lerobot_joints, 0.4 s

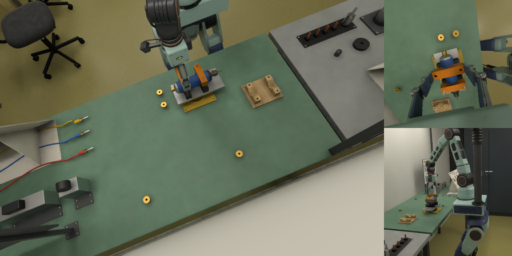R joints 21 12 -2 124 1 44 -114, 376 -148 148, 0 0 -100, -100 0 0, 85. Torso joints 388. Base. Camera 832 -214 789, -37 4 -93, 36 93 -11
{"j1.pos": 21.2, "j2.pos": 12.4, "j3.pos": -2.3, "j4.pos": 123.9, "j5.pos": 0.9, "j6.pos": 43.9, "j7.pos": -113.9, "grip.pos": 62, "t1.pos": 388.4, "forward.pos": 0.0, "left.pos": 0.0, "turn_left.pos": 0.0}

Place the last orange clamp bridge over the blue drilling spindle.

{"j1.pos": 21.2, "j2.pos": 13.7, "j3.pos": -2.3, "j4.pos": 124.2, "j5.pos": 1.0, "j6.pos": 42.3, "j7.pos": -114.0, "grip.pos": 55, "t1.pos": 388.2, "forward.pos": -0.1, "left.pos": -0.1, "turn_left.pos": 0.0}
